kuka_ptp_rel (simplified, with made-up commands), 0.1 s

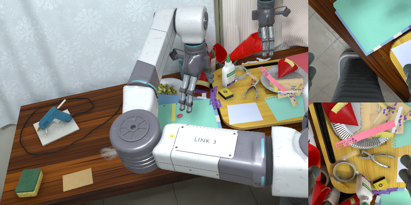R joints 0 106 8 112 -78 79 80, 460 -410 202, 0 0 -100, -55 84 0, 119, tips 0 -69 147, 12 68 147, -12 68 147. L joints 101 24 -77 96 -90 103 -18, 490 10 257, 0 0 -100, 0 -100 0, 126, tips 0 75 145, 12 -74 147, -12 -74 147. Torso joints 178. Camera 24 723 917, 53 -58 -62, -80 -58 -14

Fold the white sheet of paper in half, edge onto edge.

R: PTP_REL {A1 -1.86, A2 1.32, A3 1.69, A4 1.64, A5 0.45, A6 -1.11, A7 -4.94}
R: GRIP(114.5)
R: SET_thumb({thumb_x 0.0, thumb_y 2.7, thumb_z 0.2})
R: SET_index({index_x 0.0, index_y -1.7, index_z 0.2})
R: SET_middle({middle_x 0.0, middle_y -1.7, middle_z 0.2})
